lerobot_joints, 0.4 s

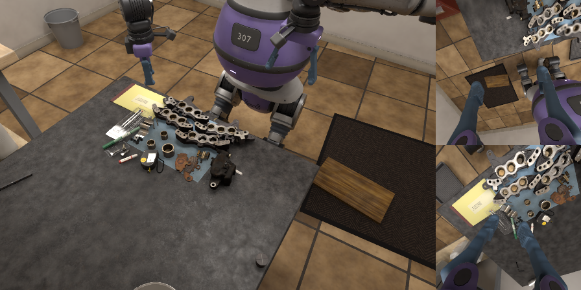R joints 91 26 -85 84 -89 95 -75, 539 -125 206, 0 0 -100, 73 68 0, 37. L joints 119 55 -100 112 -70 97 -124, 423 265 309, 0 0 -100, 0 -100 0, 100. Torso joints 158. Camera 1040 436 740, -55 -34 -76, -54 84 2
{"right_j1.pos": 91.5, "right_j2.pos": 25.9, "right_j3.pos": -85.3, "right_j4.pos": 84.0, "right_j5.pos": -88.9, "right_j6.pos": 95.4, "right_j7.pos": -74.9, "right_grip.pos": 37, "left_j1.pos": 118.9, "left_j2.pos": 55.0, "left_j3.pos": -99.8, "left_j4.pos": 111.5, "left_j5.pos": -69.6, "left_j6.pos": 97.0, "left_j7.pos": -123.6, "left_grip.pos": 100, "t1.pos": 158.4}

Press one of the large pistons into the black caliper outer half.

{"right_j1.pos": 91.3, "right_j2.pos": 22.5, "right_j3.pos": -85.9, "right_j4.pos": 78.4, "right_j5.pos": -89.8, "right_j6.pos": 95.0, "right_j7.pos": -60.1, "right_grip.pos": 37, "left_j1.pos": 118.9, "left_j2.pos": 55.0, "left_j3.pos": -99.8, "left_j4.pos": 111.5, "left_j5.pos": -69.6, "left_j6.pos": 97.0, "left_j7.pos": -123.6, "left_grip.pos": 100, "t1.pos": 158.4}
